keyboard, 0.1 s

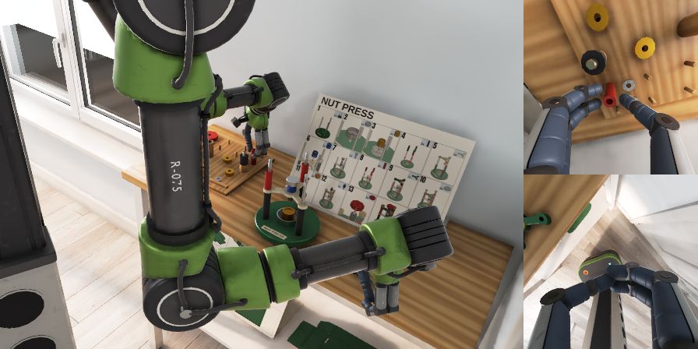R 240 651 586, 0 100 0, 26 0 -97, 0, tips 0 -4 128, 12 4 130, -12 5 130. L 23 713 1226, 0 100 0, -53 0 85, 24, tips 0 21 145, 12 -20 146, -12 -20 147. Base. Camera 770, 4 55 84, 100 -7 0

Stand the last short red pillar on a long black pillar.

L> f1
